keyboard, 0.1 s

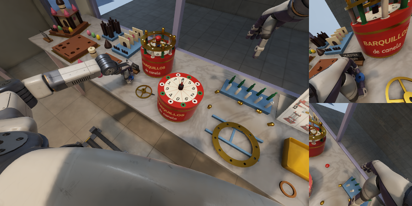R 341 240 396, 0 100 0, 26 0 97, 96, tips 15 -12 123, 21 106 124, 4 106 125, -13 107 122, -28 104 102. L -139 540 529, 26 97 -2, -9 0 -100, 13, tips 17 -27 107, 17 -65 108, 6 -44 63, -10 -42 57, -22 -42 51. Camera 551, 0 84 54, 100 0 0

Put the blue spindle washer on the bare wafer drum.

L> d7 r22 s5 e1 x4 thumb 0 1 0 index 0 -1 0 middle 0 0 2 ring 0 1 2
